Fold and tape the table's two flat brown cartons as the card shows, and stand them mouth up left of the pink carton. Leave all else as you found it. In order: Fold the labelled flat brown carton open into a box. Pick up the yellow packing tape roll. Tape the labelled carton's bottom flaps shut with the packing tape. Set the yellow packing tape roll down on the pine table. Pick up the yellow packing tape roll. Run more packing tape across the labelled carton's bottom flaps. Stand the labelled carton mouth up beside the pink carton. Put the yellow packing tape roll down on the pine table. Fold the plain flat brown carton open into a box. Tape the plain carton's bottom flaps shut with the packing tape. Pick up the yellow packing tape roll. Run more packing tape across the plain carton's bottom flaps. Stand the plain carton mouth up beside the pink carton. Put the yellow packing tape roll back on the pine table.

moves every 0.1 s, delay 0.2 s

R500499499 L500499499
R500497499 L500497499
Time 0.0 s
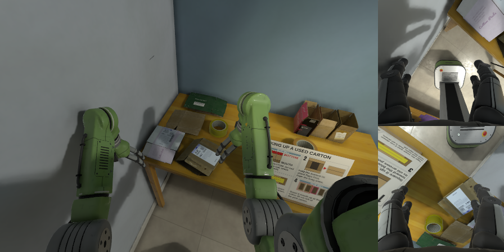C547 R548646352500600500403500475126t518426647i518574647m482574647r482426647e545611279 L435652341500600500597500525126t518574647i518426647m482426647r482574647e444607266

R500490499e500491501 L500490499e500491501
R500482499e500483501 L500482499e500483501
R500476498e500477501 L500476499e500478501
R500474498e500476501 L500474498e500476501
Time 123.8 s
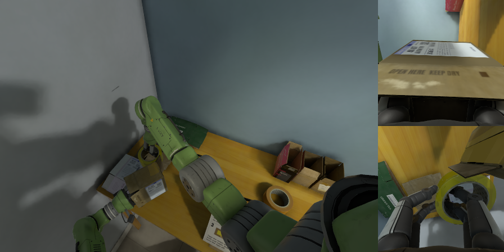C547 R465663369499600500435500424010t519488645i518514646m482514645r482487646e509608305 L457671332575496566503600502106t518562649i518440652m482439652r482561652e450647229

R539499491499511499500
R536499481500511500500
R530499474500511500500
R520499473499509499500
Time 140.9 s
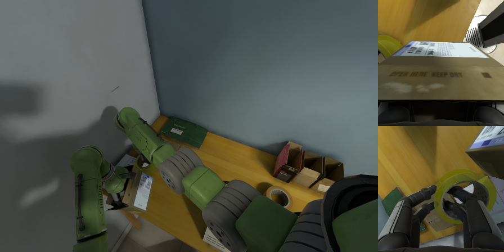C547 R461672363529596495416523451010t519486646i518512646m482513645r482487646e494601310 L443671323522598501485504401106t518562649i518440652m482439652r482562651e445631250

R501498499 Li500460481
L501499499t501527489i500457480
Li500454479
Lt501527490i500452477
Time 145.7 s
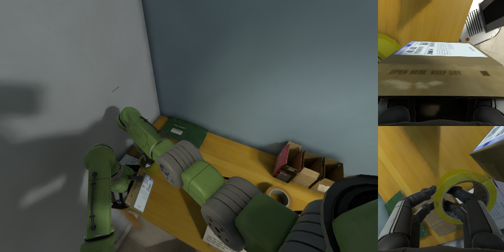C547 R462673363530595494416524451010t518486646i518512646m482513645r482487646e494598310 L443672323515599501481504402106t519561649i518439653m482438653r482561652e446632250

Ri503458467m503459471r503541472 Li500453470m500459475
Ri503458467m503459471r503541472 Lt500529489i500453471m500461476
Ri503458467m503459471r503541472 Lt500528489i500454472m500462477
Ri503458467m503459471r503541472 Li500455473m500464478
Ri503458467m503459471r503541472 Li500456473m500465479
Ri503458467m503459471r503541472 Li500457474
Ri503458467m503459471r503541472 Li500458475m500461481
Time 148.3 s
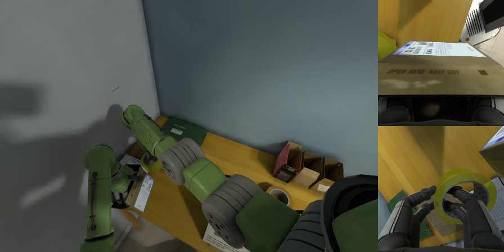C547 R467672368530595494416524451010t518486646i518512645m482513645r482487646e496598312 L443672323516599501481504402106t519559650i518437651m482436651r482558652e446632250

R544513508497471509500i503458467m504459471r504541473 L503499500501495489500
R548514509497468510500i503458467m504459471r504541473 L503499502502489476500
R552517512497466510500i503458467m504459471r504541473 L503499503503486468500t499534485
R554519514497466510500i503458467m504459471r504541473 L503499503504485466500
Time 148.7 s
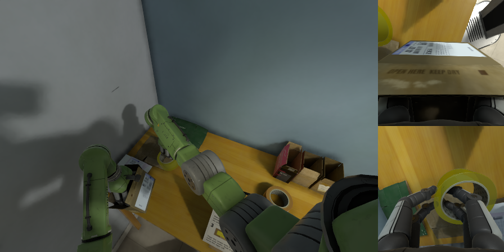C547 R487679375518598500442511419010t518486646i518512645m482513645r482487646e514610308 L444672324533594504490508401106t518559650i518437651m482436651r482558652e443632249

R550522513497466510500i503458467m504459471r504541473 L504500500504485467500t499535485
R542524511497467509500i503458466m504459471r504541473 L506501496504485467500
R528529506498477506500i504458466m504459471r504541473 L508500492504485467500
R514534502i504458466m504459471r504541473e506504508 L509501488504485467500t499535484
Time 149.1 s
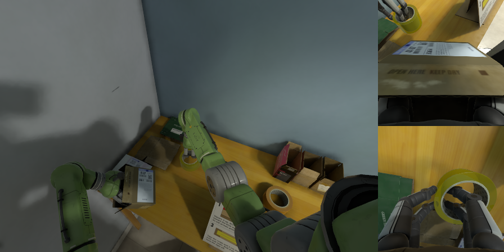C547 R508689381502600500489501401010t518486646i518512645m482513645r482487646e528616307 L447671325572567521518511402106t518559650i518437651m482437651r482559652e440634245

R504527499500498501500i504458467m504459471r504541473e501501507 L510501486504485467500
R500516498t499526487i502462473m502463477r503536479 L510502485504486467500t499535484e511506481
R500507499t500511495i502482491m502483492r502517493 L507501488503490478500t499536484
Rt500499500i500500501m500500501r500501500 L503500494501496491500
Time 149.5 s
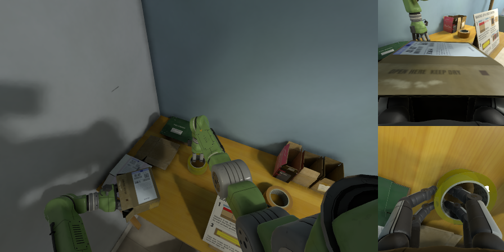C547 R511701382499600499497499400010t518486646i518512645m482513645r482487646e530617310 L451670320588524542543501410104t518559649i518438651m482438651r482560652e444638236

R500499499t500499500i500501500m500501500r500499500 Lt499537484
Rt500499500i500501500m500501500r500499500 L501500500
Rt500499499i500501499m500501499r500499499
Rt500496499i500504499m500503499r500496499
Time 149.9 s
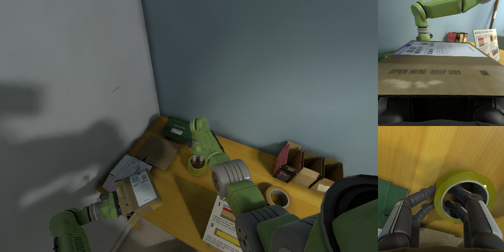C547 R511702382499600500497500400015t518483646i518514646m482516646r482484647e530617310 L452670320588517545546499411105t518560649i518438651m482438651r482560652e445638235

Rt500491500i500511500m500509500r500490499
Rm500511501
Rt500496501i500507501m500507501r500494501
Rt501498501i500504501r500497501
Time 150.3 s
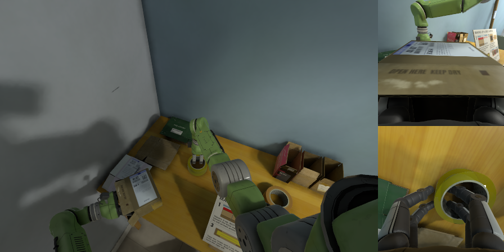C547 R511702382500600500497500400031t518476646i518523646m482523646r482477646e530617310 L452670320588517545546499411106t518560649i518438651m482438651r482560652e445638235

R500494499t501496500i500505500m500504500r500495500
R500486499i500505500m500504500r500496500 Lt500536483
R501476499
R501469498
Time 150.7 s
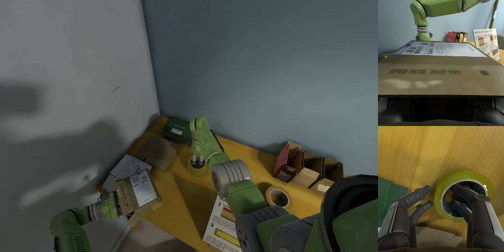C547 R511700382499600500497500400039t519472647i518527647m482527647r482473647e530617310 L452670320588517545546498411106t518560649i518438651m482438651r482560652e445638235

R500469493500506500500t500499500r500499500
R499473484500515499500 Lt499537483
R498480464499524499500e504516466
R497488442499531500500
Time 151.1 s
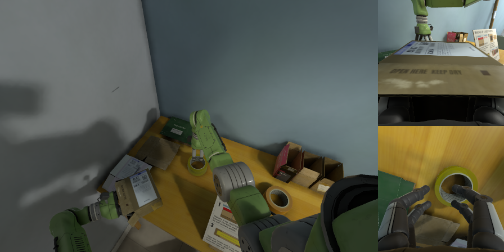C547 R511688380500600501491501400044t519470646i518530646m482530647r482470647e531615306 L452670320588517545546498411104t519559649i518440652m482439652r482561652e445638235

R496494433499535500500
R497495436499537500500 Lt499538482
R497497440498537500500
R496499441498536500500
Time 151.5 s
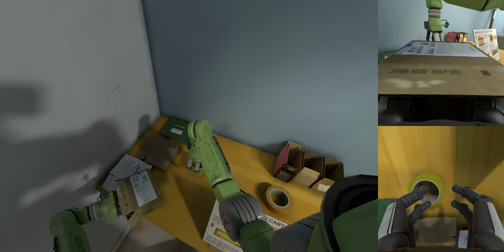C547 R509681354500600502440501420044t519470646i518530646m482530647r482470647e535625280 L452670320588517545546499411103t518559649i518440652m482440652r482562651e445638235

R496499440498536500500 Lt499539482
R496498439498536500500 Lt500540482
R492498440499536500500e519502460
R487498442499536500500e520500467 Lt500539481
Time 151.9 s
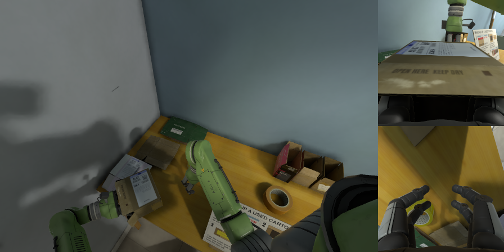C547 R508680331500600501410500456044t519470646i518530646m482530647r482470647e540628264 L452670320588517545546498411102t518560649i518442652m482441652r482563651e445638235

R481498448498535500500
R476499455498533500500
R467500463499531501500
R460501470499529501500
